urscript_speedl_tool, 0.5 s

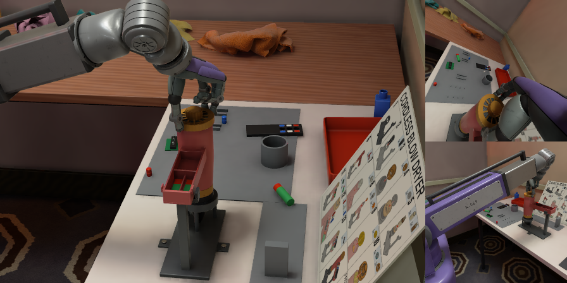R -50 563 1098, 0 100 0, 66 0 75, 61, tips 15 8 123, 25 85 123, 6 84 123, -8 30 73, -16 31 63. Base. Camera 795, -2 49 87, 100 4 0

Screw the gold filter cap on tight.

speedl(in_tool([0.000, 0.001, 0.001, 0.00, 0.00, 0.90]), a=5)
rq_move(128)
set_thumb([0.000, 0.000, 0.000])
set_index([0.000, 0.000, 0.000])
set_middle([0.000, 0.000, 0.000])
set_ring([0.000, -0.002, -0.007])
set_little([-0.001, -0.001, -0.009])
set_base([0.000, 0.000, 0.000])
